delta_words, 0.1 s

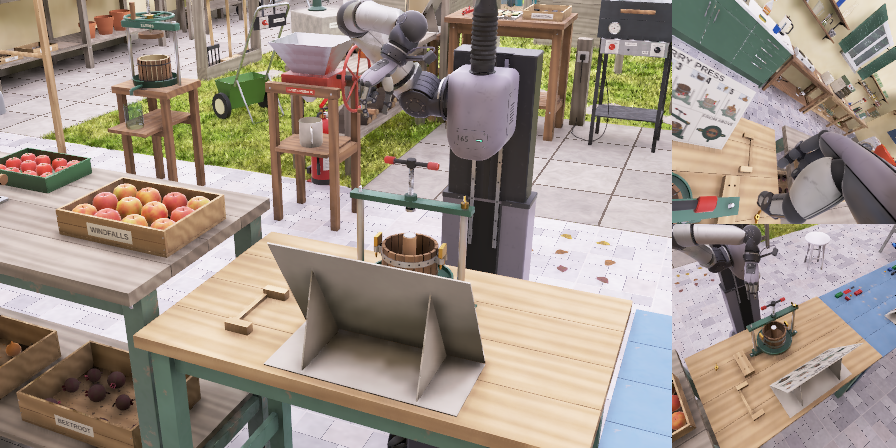R 81 487 1728, 0 100 -2, -90 -1 -44, 20, tips 12 17 104, 13 63 106, 5 36 62, -9 34 55. Base. Camera 938, -1 40 92, 100 2 0

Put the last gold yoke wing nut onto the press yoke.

R left 75 down 12 away 49 cw 14 open 1t500500500i500500500m500500499r500500500 B500500500
